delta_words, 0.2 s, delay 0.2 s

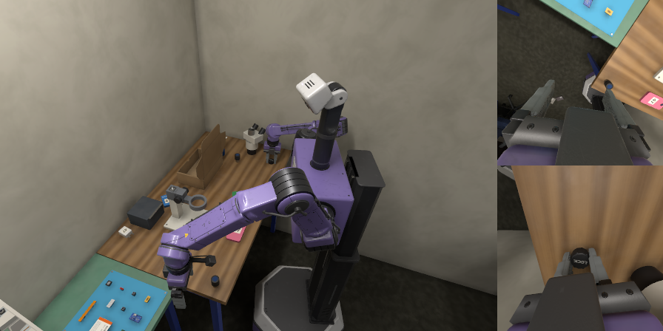R 153 1069 1355, 0 100 0, -99 0 16, 34. L -179 856 454, 0 100 0, 6 0 100, 94. Base. Camera 1084, 1 63 77, 100 -2 0

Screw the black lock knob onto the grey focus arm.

R left 4 up 24 near 4 ccw 1 close 10 L right 0 B500500500
